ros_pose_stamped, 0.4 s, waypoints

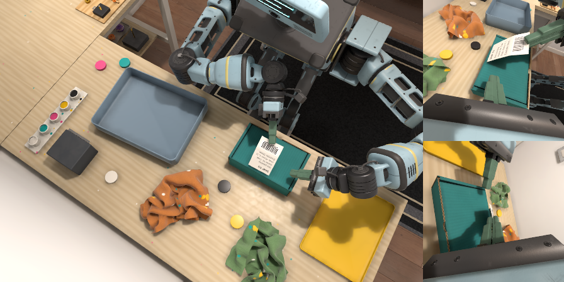R 495 154 163, 74 44 -51, 56 3 83, 0. L 542 265 125, 14 -76 -64, -98 -17 0, 0. Base. Camera 889 240 1124, -28 -24 -93, -54 84 -5
right_pose: {position: {x: 0.4948, y: 0.1536, z: 0.1634}, orientation: {x: 0.524, y: 0.693, z: 0.459, w: 0.186}}
right_gripper: {position: 0.0001}
left_pose: {position: {x: 0.5420, y: 0.2646, z: 0.1246}, orientation: {x: 0.693, y: -0.583, z: 0.326, w: 0.272}}
left_gripper: {position: 0.0000}
base: {forward: 0.0000, left: 0.0000, turn_left: 0.000}

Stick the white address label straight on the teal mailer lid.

right_pose: {position: {x: 0.4892, y: 0.1671, z: 0.1632}, orientation: {x: 0.524, y: 0.692, z: 0.460, w: 0.185}}
right_gripper: {position: 0.0000}
left_pose: {position: {x: 0.5419, y: 0.2640, z: 0.1248}, orientation: {x: 0.692, y: -0.583, z: 0.327, w: 0.271}}
left_gripper: {position: 0.0005}
